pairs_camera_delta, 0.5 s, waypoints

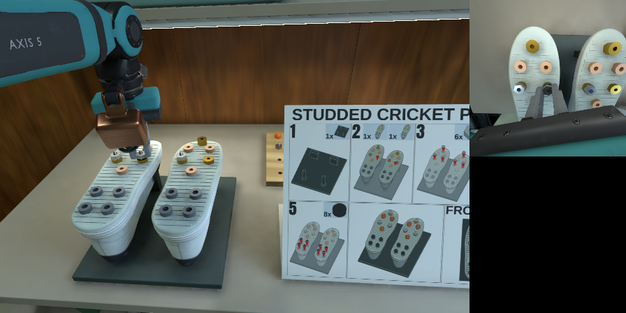R -188 -11 599, 5 83 55, 99 -13 11, 17. Base. Camera 478, -5 -83 -55

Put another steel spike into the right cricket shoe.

position x=+0 y=+1 z=+1 rotation rx=-1.0 ry=-18.1 rz=-12.1 grip=+15 | base forward=+0 left=+0 turn_left=+0.0
